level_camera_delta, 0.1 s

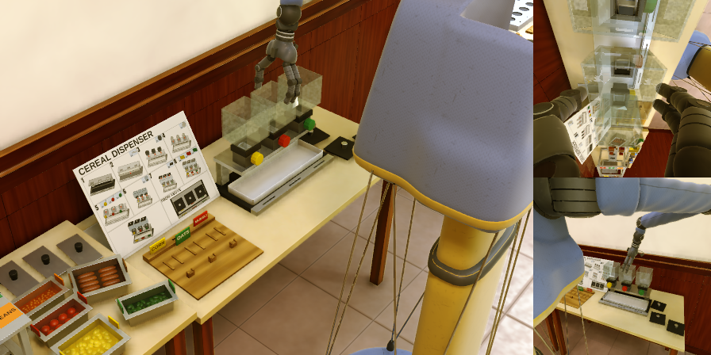R 37 1177 2045, -16 96 -21, 77 -1 -64, 113, tips 0 -69 176, 15 66 178, -15 66 178. Base. Camera 1522, 1 60 80, 100 -1 0

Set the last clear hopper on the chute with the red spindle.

R500480500500500500513t500494500i500507500m500507500
